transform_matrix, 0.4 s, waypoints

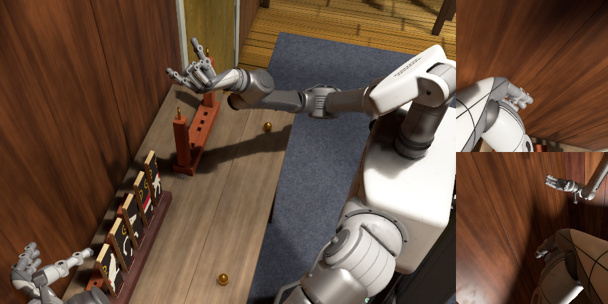R 617 -102 555, 75 -1 67, 1 100 1, 74, tips 9 -10 133, 17 112 134, 7 47 81, -11 44 72. L 619 435 487, 12 -91 -40, -92 -25 29, 104, tips 9 10 133, 25 -112 135, 7 -113 135, -11 -113 131. Base. Camera 155 692 1305, 25 -58 -78, -92 -39 0
right matrix: 0.667 0.014 0.745 0.617 -0.004 1.000 -0.014 -0.102 -0.745 0.006 0.667 0.555; gripper: 0.074; thumb: 0.009 -0.010 0.133; index: 0.017 0.112 0.134; middle: 0.007 0.047 0.081; ring: -0.011 0.044 0.072
left matrix: 0.361 -0.924 0.122 0.619 -0.335 -0.251 -0.908 0.435 0.870 0.287 -0.401 0.487; gripper: 0.104; thumb: 0.009 0.010 0.133; index: 0.025 -0.112 0.135; middle: 0.007 -0.113 0.135; ring: -0.011 -0.113 0.131
base: 0.000 0.000 0.000

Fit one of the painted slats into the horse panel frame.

right matrix: -0.134 -0.014 0.991 0.700 0.654 0.750 0.099 0.019 -0.745 0.661 -0.091 0.514; middle: 0.006 0.047 0.081
left matrix: 0.361 -0.924 0.122 0.619 -0.335 -0.251 -0.908 0.436 0.870 0.287 -0.400 0.487
